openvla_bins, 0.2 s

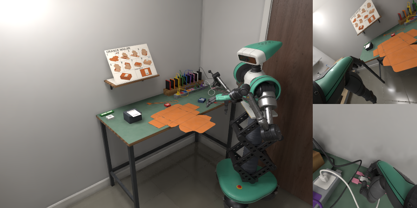R 643 -192 2460, -21 71 68, 80 -27 53, 2, tips 18 35 106, 18 59 108, 6 45 66, -10 42 58, -22 41 53. L 387 29 1417, -19 82 54, 83 43 -36, 96, tips 15 12 123, 21 -106 124, 4 -106 125, -13 -107 122, -28 -104 102. Base. Camera 1763, -4 -91 -42

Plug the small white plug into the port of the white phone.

127 131 130 128 128 128 1 128 128 128 128 128 128 128 128 128 128 128 128 128 128 128 128 128 128 128 128 128 255 128 128 128 128 128 128 128 128 128 128 128 128 128 128 128 128 128 128
